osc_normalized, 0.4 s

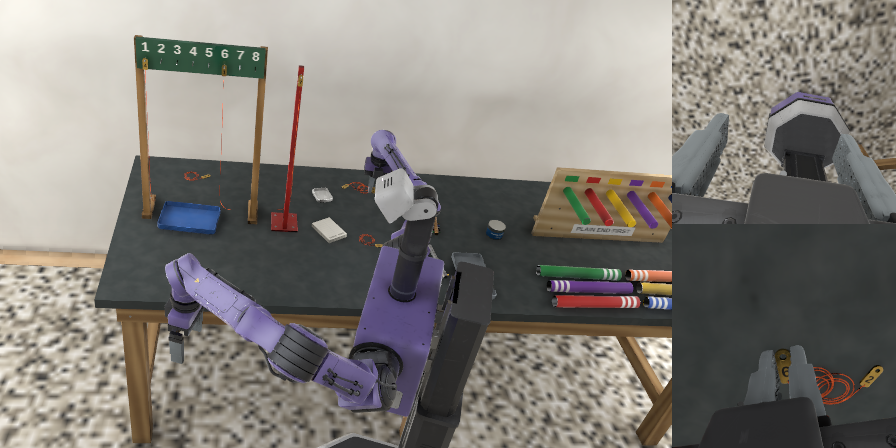R 234 -820 841, 2 -5 -100, 98 19 0, 13. L 506 226 1001, 0 0 -100, 0 -100 0, 94. Base. Camera 66 1220 2199, 11 -79 -60, -96 -23 13

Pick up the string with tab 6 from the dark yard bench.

[0.017, 0.036, 0.481, -0.283, -0.167, -0.483, 0.80, 0.000, 0.000, 0.000, 0.000, 0.000, 0.000, -1.00, 0.000, 0.000, 0.000]
